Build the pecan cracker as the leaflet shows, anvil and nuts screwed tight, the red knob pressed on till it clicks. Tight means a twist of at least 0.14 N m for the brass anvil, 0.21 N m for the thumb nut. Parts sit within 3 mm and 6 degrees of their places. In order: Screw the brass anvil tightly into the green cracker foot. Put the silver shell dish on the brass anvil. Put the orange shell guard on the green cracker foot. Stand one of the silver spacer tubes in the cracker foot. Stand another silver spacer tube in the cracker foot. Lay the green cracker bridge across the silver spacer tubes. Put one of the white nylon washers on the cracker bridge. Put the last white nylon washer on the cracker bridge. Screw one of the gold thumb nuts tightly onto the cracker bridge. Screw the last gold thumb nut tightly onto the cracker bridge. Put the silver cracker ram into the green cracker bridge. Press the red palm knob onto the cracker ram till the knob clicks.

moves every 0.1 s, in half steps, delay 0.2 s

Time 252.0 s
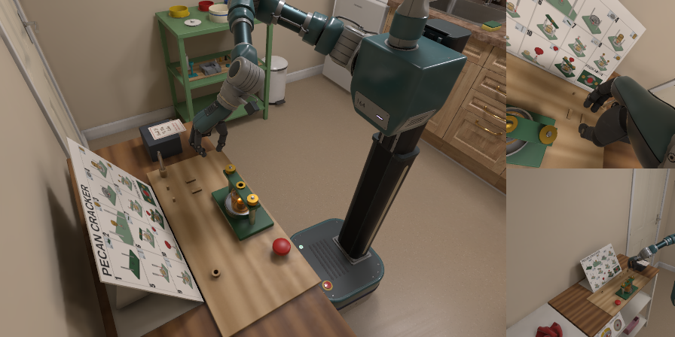C545 R472641409500600500406500467028t515525624i524568625m506568625r490540566l479539560e498569497

R401504539
R403504541e500512510
R403506539
R410514536
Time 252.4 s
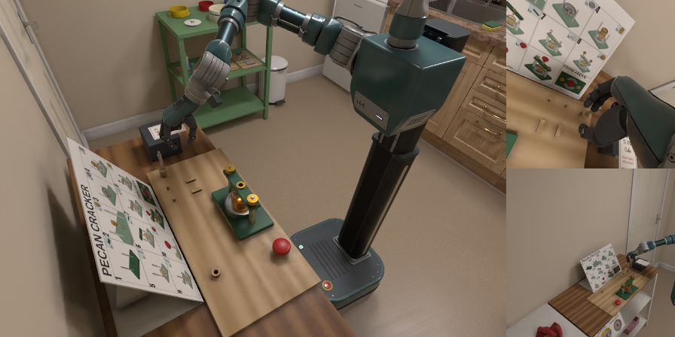C545 R451642417500600500406500466028t515525624i524568625m506569625r490540566l479539560e498573503

R426528529500502500500
R458538517
R489542504
R504528501
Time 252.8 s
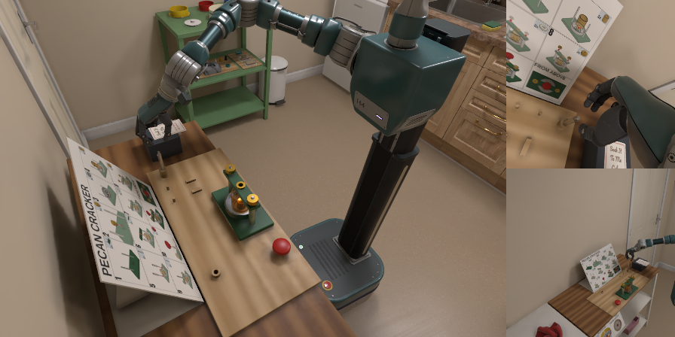C545 R433646424501600500406501467028t515525624i524568625m506569625r490540566l479539560e497576503

R504508499
hold
hold
R503514496502500502500
R501528492
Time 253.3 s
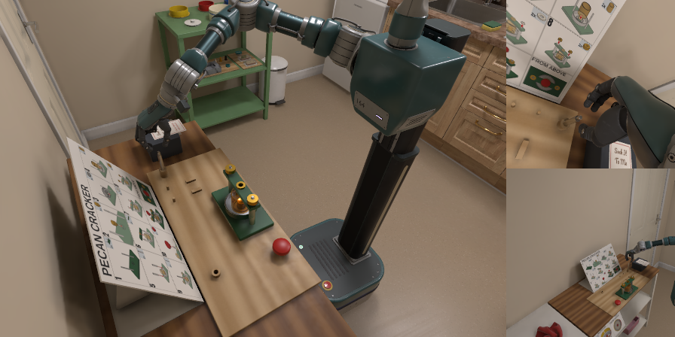C545 R433651424500600500406500467028t515525624i524568625m506569625r490540566l479539560e496579503

R503536492
R503532496
R504530499
R502526498
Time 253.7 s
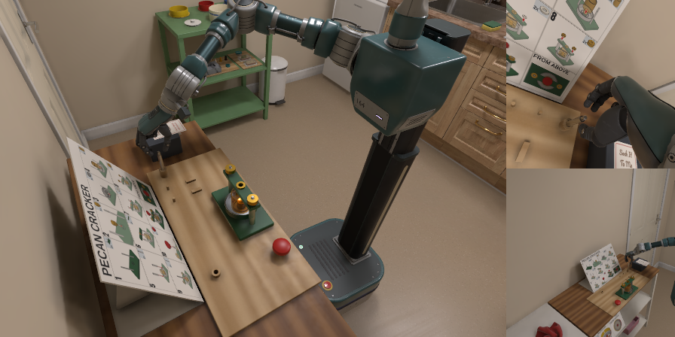C545 R432657424500600500406500467028t515525624i524568625m506569625r490540566l479539560e495582501

R504516499
hold
hold
hold
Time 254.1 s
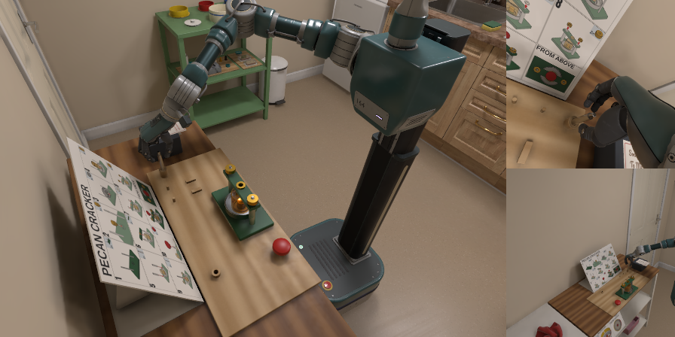C545 R433662424500600500406500467028t515525624i524568625m506569625r490540566l479539560e495584500

hold
Rt500504500i500496500m500496500
hold
Rt500504500i500496500m500496500
Rt500504500i500496500m500496500
Ri500496500m500496500
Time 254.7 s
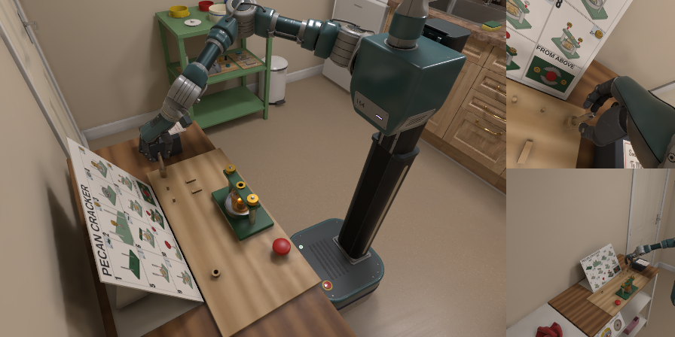C545 R433662424500600500406500467022t515529624i524565625m506565625r490540566l479539560e495584500

Rt500503500i500496500m500496500
Rt500503500i500496500m500496500
Rt500504500i500496500m500496500
Ri500496500m500496500
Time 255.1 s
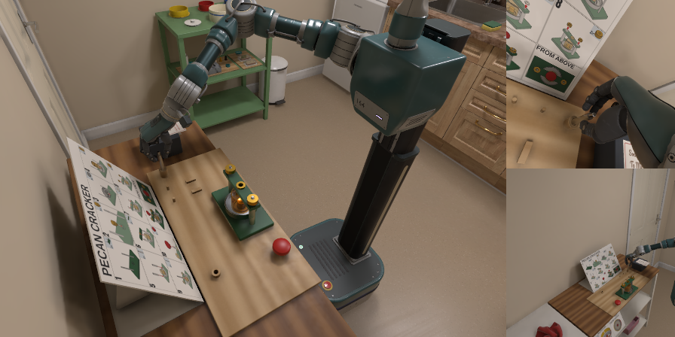C545 R433662424500600500406500467014t515532624i524560625m506561625r490540566l479539560e495584500

Rt500504500i500495500m500496500
Rt500504500i500495500m500495500
Rt500499500i500495500m500501500
Rt500503499i500499499m500499499
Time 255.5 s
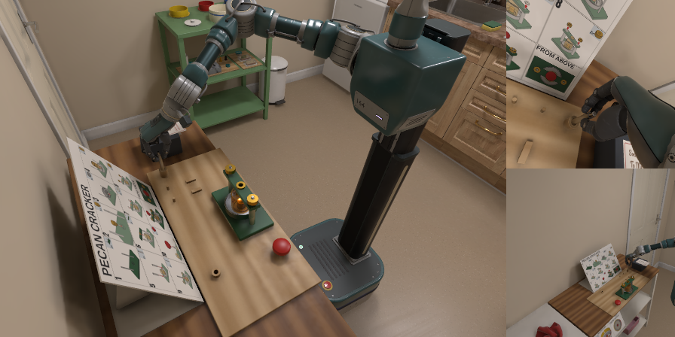C545 R433662424500600500406500467007t515535624i524556625m506557625r490540566l479539560e495584500

Rt500508498i499499499m500497498r500500499l500500499
R502500498t501511497i499499499m500495498r500500497l500500497
Rt500507498m500496498l501500497
R502486498i499497499m500495498r500500497
